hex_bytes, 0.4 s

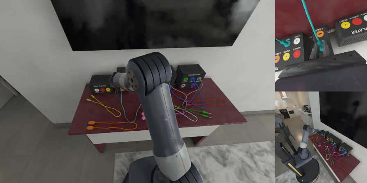R -122 556 608, -5 76 64, -100 0 -7, 15. Base. Head -6 46. Camera 676, 0 72 70, 100 0 0

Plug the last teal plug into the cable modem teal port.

7A07F8844800800800FFF800800800800800
